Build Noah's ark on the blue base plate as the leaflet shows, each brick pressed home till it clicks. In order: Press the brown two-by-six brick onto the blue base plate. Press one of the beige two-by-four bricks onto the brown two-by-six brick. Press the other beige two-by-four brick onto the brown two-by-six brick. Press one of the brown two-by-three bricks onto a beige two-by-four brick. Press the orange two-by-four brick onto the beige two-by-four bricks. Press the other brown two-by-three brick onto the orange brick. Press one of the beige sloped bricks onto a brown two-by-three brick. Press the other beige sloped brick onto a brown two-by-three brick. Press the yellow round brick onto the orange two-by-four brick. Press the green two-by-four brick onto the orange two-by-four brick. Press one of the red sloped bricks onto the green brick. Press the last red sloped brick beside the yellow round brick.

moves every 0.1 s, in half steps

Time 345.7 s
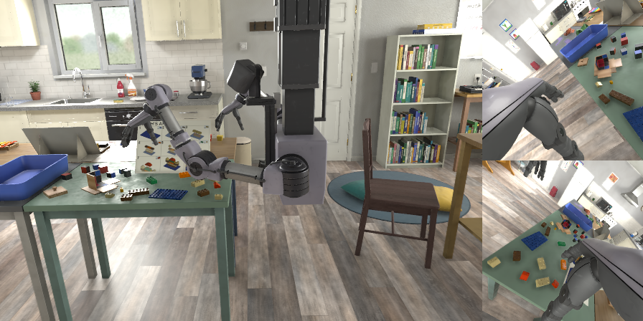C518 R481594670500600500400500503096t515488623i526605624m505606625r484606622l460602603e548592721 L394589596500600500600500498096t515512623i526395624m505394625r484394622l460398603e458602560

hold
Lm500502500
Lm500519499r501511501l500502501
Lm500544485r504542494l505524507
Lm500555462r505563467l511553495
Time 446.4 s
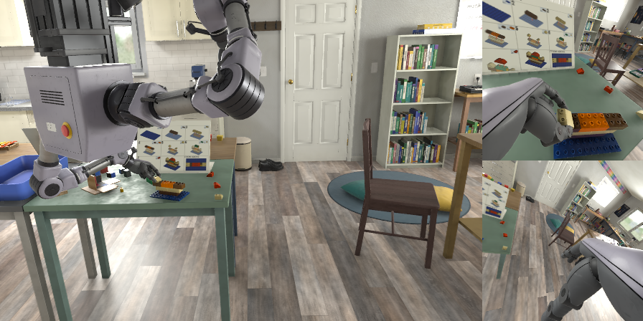C518 R490524519500600500559500580096t515488623i526605624m505606625r484606622l460602603e494521436 L392646643564573477479487403014t514474624i522435625m505455563r488457556l472460551e311617562

L500502500t504473491i498526489
L500500500t502487497i499512496
L500498500t500501500i500499500
L500496500
L500490500t500501500
L500484500i500500499
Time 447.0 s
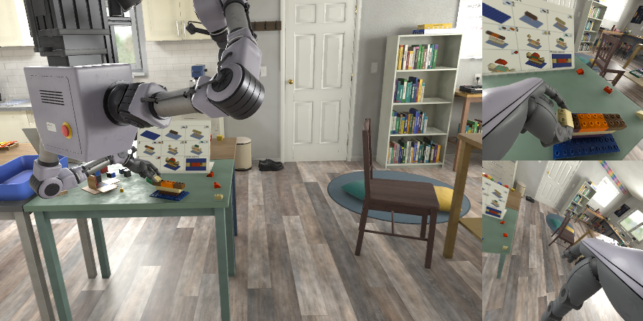C518 R490524519500600500559500580096t515488623i526605624m505606625r484606622l460602603e494521436 L392644643564573476480487403017t513476624i522432626m505455563r488457556l472460551e310616562

L500478500t500501500i500499500
L500474500t501505500i501495500m500501502r500501501l500501501
L500466500t501509500i501491500m500501505r500501505l500501504
L500462500t501510500i501489500m500500506r500503507l500501504
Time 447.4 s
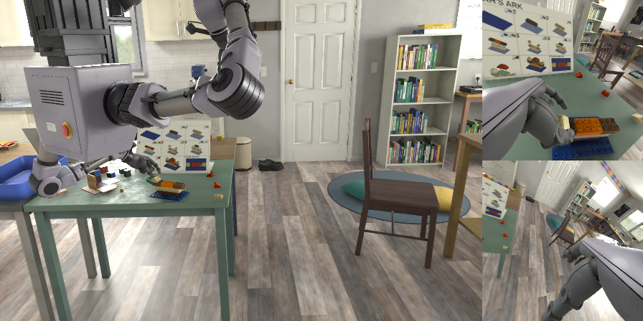C518 R490524519500600500559500580096t515488623i526605624m505606625r484606622l460602603e494521436 L392638642564573477480487403026t514482624i523426625m505456566r488458559l472461553e309616563

L500466500m500500506r500502507l500501505
L500474500m500500506l500501504
L500486500m500501505r500500503l500501504
Ll500501503
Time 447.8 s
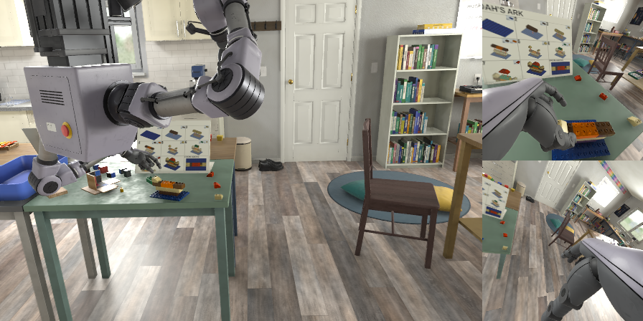C518 R490524519500600500559500580096t515488623i526605624m505606625r484606622l460602603e494521436 L392634643564573477480487403034t515487624i523420625m505456573r489460565l473462558e308615566

hold
hold
B500499501
B502496504
B504491508
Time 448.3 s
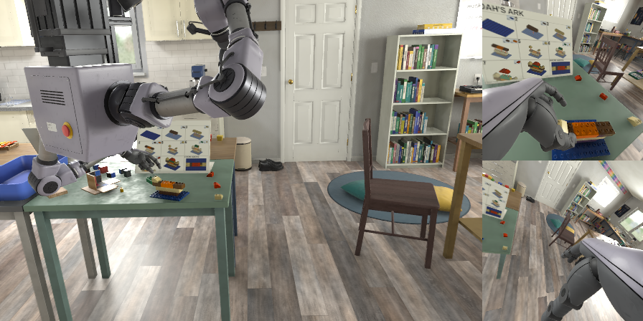C518 R491524520500600500559500581096t515488623i526605624m505606625r484606622l460602603e495521436 L392634642564573477480487403034t514488624i523420625m505457574r489460566l473462559e308615565

B507486512
B509481517
B511476522
B513471526
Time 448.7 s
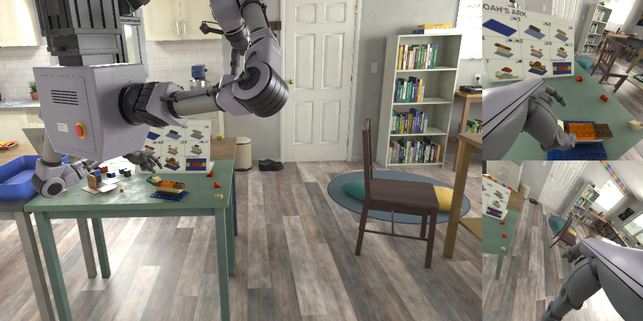C518 R501524524500600500554500584096t515488623i526605624m505606625r484606622l460602603e507521440 L395634641566573481486487402034t514488624i523420625m505457574r489460566l473462559e314615560

B515468529
B518464533
B520460537
B522455541
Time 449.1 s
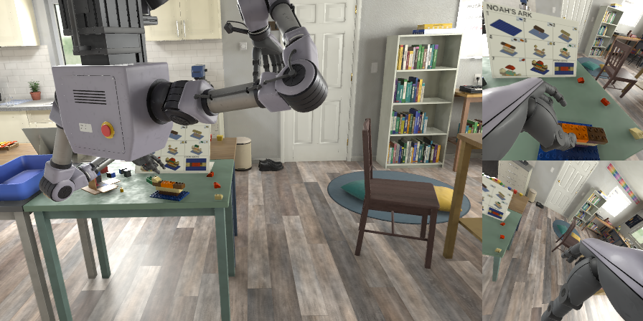C518 R517524534500600500545500589096t515488623i526605624m505606625r484606622l460602603e530521450 L399634639567573487496487401034t514488624i523420625m505457574r489460566l473462559e326615551

B524451545
B525449547
B527447549
B529442553
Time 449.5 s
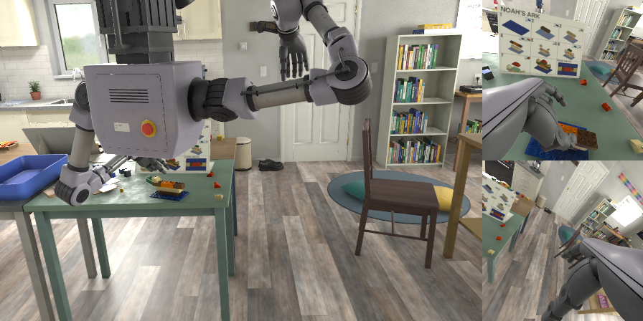C518 R537524550500600500532500595096t515488623i526605624m505606625r484606622l460602603e562521468 L406634637568573497510487401034t515488624i523420625m505457574r489460566l473462559e346615540

B530440554
B531438557
B533437559
B534435561
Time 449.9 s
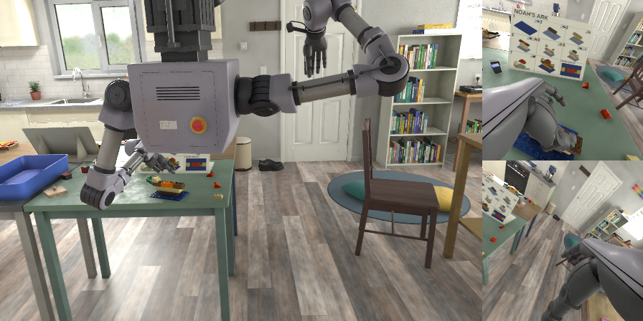C518 R556524569500600500518500598096t515488623i526605624m505606625r484606622l460602603e596521496 L414634637568573507524487404034t515488624i523420625m505457574r489460566l473462559e371615530

B534434561
B534433562
B535432563
B535433562
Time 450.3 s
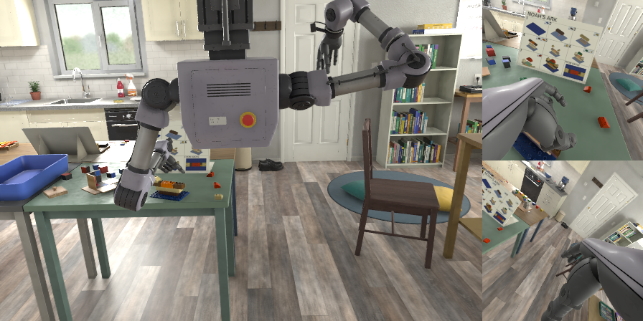C518 R577524601500600500497500600096t515488623i526605624m505606625r484606622l460602603e628521532 L424634637565573521544487411034t515488624i523420625m505457574r489460566l473462559e401615525

B535432563
B534434561
B534435560
B534435560
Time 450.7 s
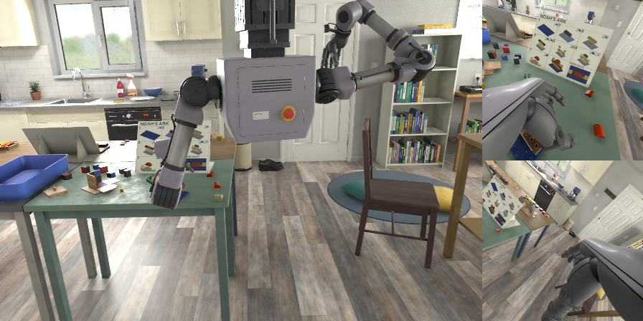C518 R590524632500600500479500598096t515488623i526605624m505606625r484606622l460602603e653521574 L433634640560573533559487421034t515488624i523420625m505457574r489460566l473462559e431615525

B532437558
B531438557
B530441555
B529443553
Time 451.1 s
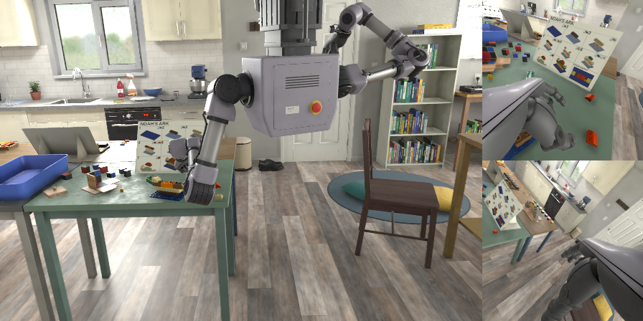C518 R597524662500600500463500593096t515488623i526605624m505606625r484606622l460602603e668521616 L440634643554573542572487432034t515488624i523420625m505457574r489460566l473462559e458615530

B527446550
B525449547
B523453543
B522455541
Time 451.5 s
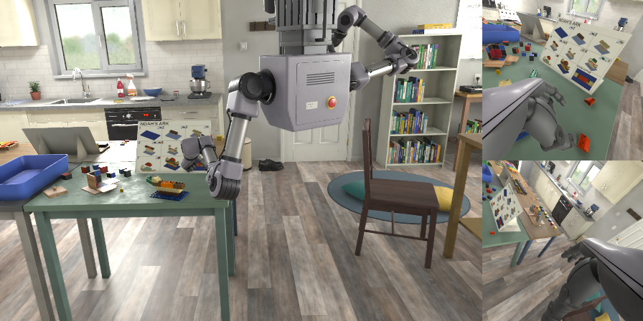C518 R598524687500600500451500587096t515488623i526605624m505606625r484606622l460602603e676521652 L446634647548573549580487442034t515488624i523420625m505457574r489460566l473462559e480615537

B520459537
B518463534
B515468529
B513472526
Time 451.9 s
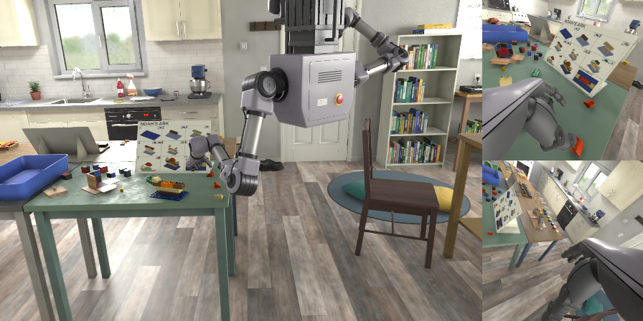C518 R598524705500600500442500582096t515488623i526605624m505606625r484606622l460602603e678521679 L450634650543573554586487450034t515488624i523420625m505457574r489460566l473462559e495615545

B511477521
B509482517
B507486513
B504491508
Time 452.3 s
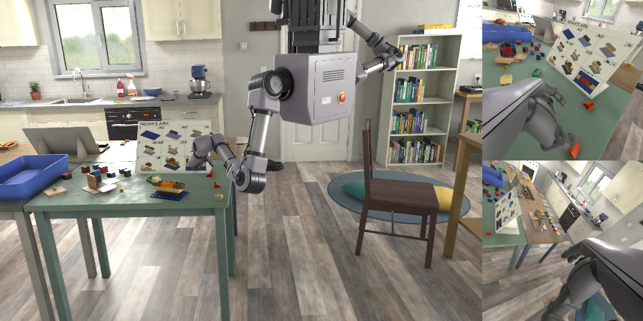C518 R596524713500600500439500579096t515488623i526605624m505606625r484606622l460602603e678521693 L451634652540573555588487454034t515488624i523420625m505457574r489460566l473462559e502615549

hold
hold
hold
hold
hold
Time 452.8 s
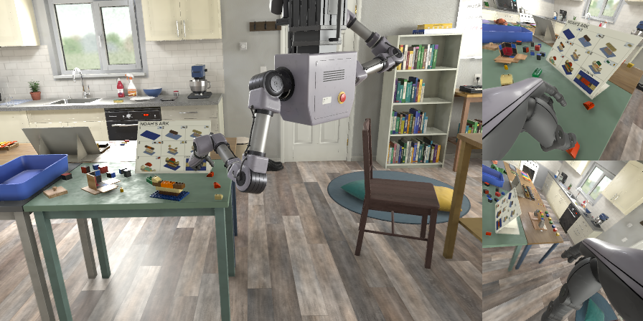C518 R596524714500600500438500579096t515488623i526605624m505606625r484606622l460602603e678521695 L451634652540573556588487454034t515488624i523420625m505457574r489460566l473462559e503615550

L509504483500494500500
L518510466500486500500
L527520448500478500500
L530526440502474502500
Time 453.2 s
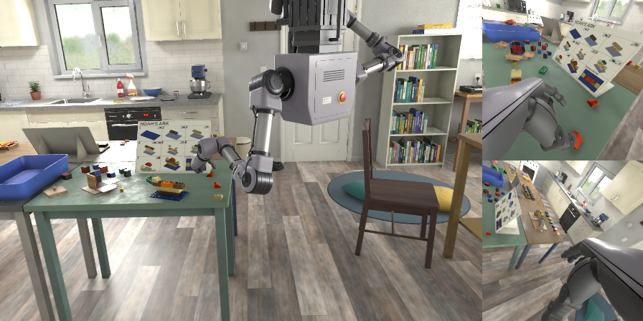C518 R596524714500600500438500579096t515488623i526605624m505606625r484606622l460602603e678521695 L454636646534573559592487463034t515488624i523420625m505457574r489460566l473462559e510614543

L536534431502470502500
L538540429500470502500
L537546433500470500500
L533550437500472500500
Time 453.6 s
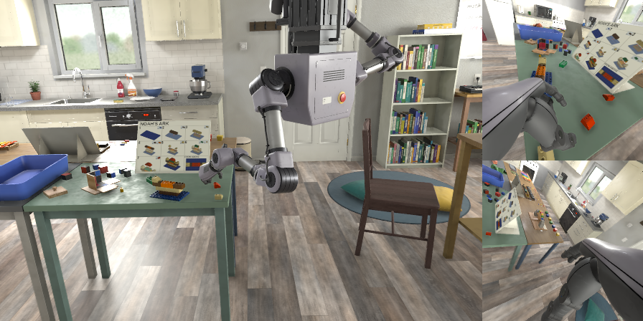C518 R596524714500600500438500579096t515488623i526605624m505606625r484606622l460602603e678521695 L461644631520573565598488484034t515488624i523420625m505457574r489460566l473462559e531608534

L527548448500476500500
L521542461500482502500
L514532478500490502500
L508522489500496500500
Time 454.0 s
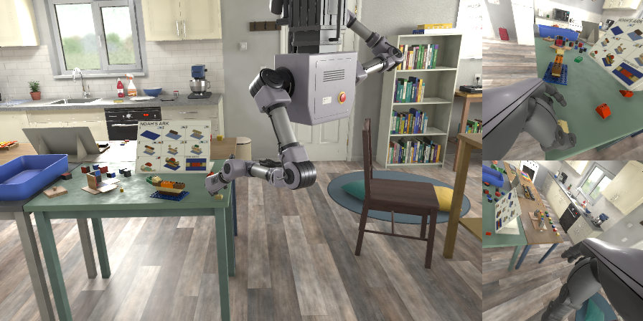C518 R596524714500600500438500579096t515488623i526605624m505606625r484606622l460602603e678521695 L466653622510573567599489497034t515488624i523420625m505457574r489460566l473462559e543604532

L501510496
hold
hold
hold
hold
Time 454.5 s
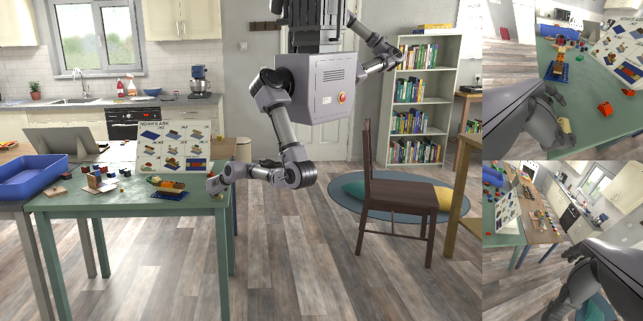C518 R596524714500600500438500579096t515488623i526605624m505606625r484606622l460602603e678521695 L466654622510573567599489497034t515488624i523420625m505457574r489460566l473462559e543604532

L500514500500498500500t501498500i500502500
L500526500t501495500i500505500
L500532500t500495500
L500528500t500496500i500505500
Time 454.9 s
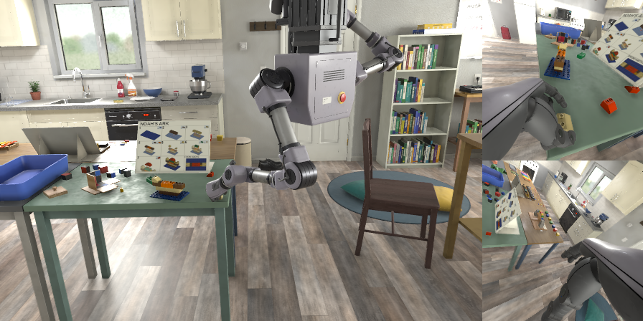C518 R596524714500600500438500579096t515488623i526605624m505606625r484606622l460602603e678521695 L466659622510573567599489498028t515483624i523424625m505457574r489460566l473462559e544605534

L500520500t500496500i500504500
L500512500i500504500
Lt500497500i500504500
L500502500t500497500i500504500
